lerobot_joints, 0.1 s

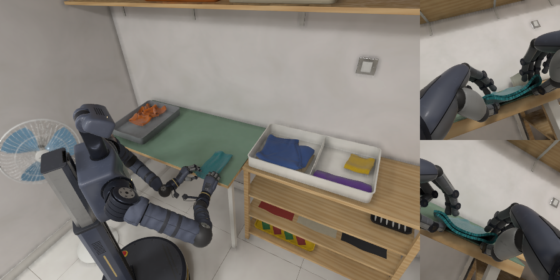R joints 54 31 -104 91 -81 -46 149, 547 32 781, 59 64 -50, 44 27 86, 19, tips 15 30 124, 21 65 125, 4 63 125, -12 64 121, -28 65 109. L joints 17 31 -73 102 -79 -80 118, 498 110 780, 91 -1 -41, -39 -25 -88, 20, tips 15 -29 124, 24 -65 125, 6 -64 125, -10 -40 66, -21 -39 59. Torso joints 623. Base. Camera 137 -986 1880, 31 74 -60, 89 -45 -9
{"right_j1.pos": 54.0, "right_j2.pos": 31.3, "right_j3.pos": -103.8, "right_j4.pos": 90.9, "right_j5.pos": -81.0, "right_j6.pos": -46.0, "right_j7.pos": 149.0, "right_grip.pos": 20, "right_thumb_x.pos": 15.1, "right_thumb_y.pos": 29.8, "right_thumb_z.pos": 124.3, "right_index_x.pos": 21.0, "right_index_y.pos": 64.6, "right_index_z.pos": 125.1, "right_middle_x.pos": 3.8, "right_middle_y.pos": 62.6, "right_middle_z.pos": 125.3, "right_ring_x.pos": -12.3, "right_ring_y.pos": 64.5, "right_ring_z.pos": 121.3, "right_little_x.pos": -28.0, "right_little_y.pos": 64.5, "right_little_z.pos": 109.2, "left_j1.pos": 16.8, "left_j2.pos": 30.7, "left_j3.pos": -73.1, "left_j4.pos": 102.1, "left_j5.pos": -79.4, "left_j6.pos": -80.0, "left_j7.pos": 118.0, "left_grip.pos": 21, "left_thumb_x.pos": 15.2, "left_thumb_y.pos": -29.2, "left_thumb_z.pos": 124.2, "left_index_x.pos": 24.0, "left_index_y.pos": -64.6, "left_index_z.pos": 125.2, "left_middle_x.pos": 6.1, "left_middle_y.pos": -64.2, "left_middle_z.pos": 125.0, "left_ring_x.pos": -9.9, "left_ring_y.pos": -40.2, "left_ring_z.pos": 65.8, "left_little_x.pos": -21.5, "left_little_y.pos": -39.3, "left_little_z.pos": 59.2, "t1.pos": 623.1, "forward.pos": 0.0, "left.pos": 0.0, "turn_left.pos": 0.0}

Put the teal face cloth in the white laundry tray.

{"right_j1.pos": 54.1, "right_j2.pos": 31.5, "right_j3.pos": -103.7, "right_j4.pos": 91.2, "right_j5.pos": -80.7, "right_j6.pos": -45.9, "right_j7.pos": 148.7, "right_grip.pos": 12, "right_thumb_x.pos": 15.1, "right_thumb_y.pos": 33.8, "right_thumb_z.pos": 124.3, "right_index_x.pos": 21.0, "right_index_y.pos": 60.6, "right_index_z.pos": 125.1, "right_middle_x.pos": 3.8, "right_middle_y.pos": 57.6, "right_middle_z.pos": 125.3, "right_ring_x.pos": -12.3, "right_ring_y.pos": 60.5, "right_ring_z.pos": 121.3, "right_little_x.pos": -28.0, "right_little_y.pos": 59.5, "right_little_z.pos": 109.2, "left_j1.pos": 16.9, "left_j2.pos": 30.8, "left_j3.pos": -72.9, "left_j4.pos": 102.5, "left_j5.pos": -79.2, "left_j6.pos": -79.9, "left_j7.pos": 117.6, "left_grip.pos": 14, "left_thumb_x.pos": 15.2, "left_thumb_y.pos": -32.4, "left_thumb_z.pos": 124.2, "left_index_x.pos": 24.0, "left_index_y.pos": -60.6, "left_index_z.pos": 125.2, "left_middle_x.pos": 6.1, "left_middle_y.pos": -60.2, "left_middle_z.pos": 125.0, "left_ring_x.pos": -9.9, "left_ring_y.pos": -40.2, "left_ring_z.pos": 65.4, "left_little_x.pos": -21.0, "left_little_y.pos": -39.5, "left_little_z.pos": 58.4, "t1.pos": 623.1, "forward.pos": -0.3, "left.pos": 0.0, "turn_left.pos": 0.0}
